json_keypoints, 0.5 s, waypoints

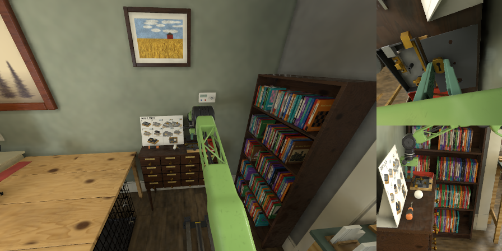R 1091 -196 58, 0 0 -100, 98 -22 0, 21. Camera 29 167 744, 86 -26 -43, -29 -96 0
{"arm": {"points": [1091.2, -196.3, 178.3, 1071.1, -191.5, 58.3, 1111.5, -200.5, 58.3]}}

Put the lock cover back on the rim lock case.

{"arm": {"points": [990.9, -168.5, 187.2, 981.4, -166.3, 67.2, 1000.9, -170.6, 67.2]}}
